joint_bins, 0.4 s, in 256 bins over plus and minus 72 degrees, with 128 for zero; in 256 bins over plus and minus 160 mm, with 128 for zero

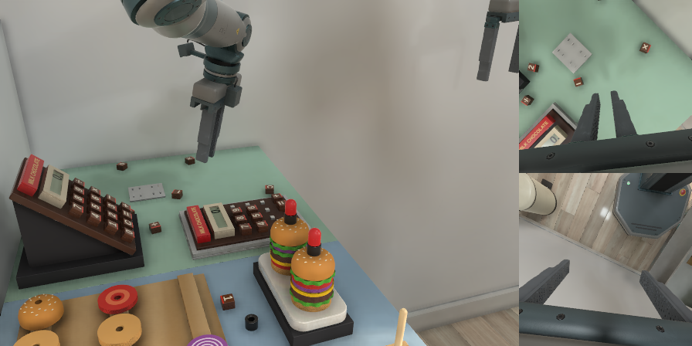R joints 97 -24 144 144 -48 -57 -131, 317 -307 201, 0 0 -100, 0 100 0, 128. L joints 43 54 -74 104 -136 73 89, 542 376 81, 19 13 -97, 57 -82 1, 21. Torso joints 945. Base. Camera -257 807 460, 74 -52 -43, -58 -81 0

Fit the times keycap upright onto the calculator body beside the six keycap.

128 128 128 128 128 128 128 255 135 118 122 106 123 103 91 41 128 128 128 128
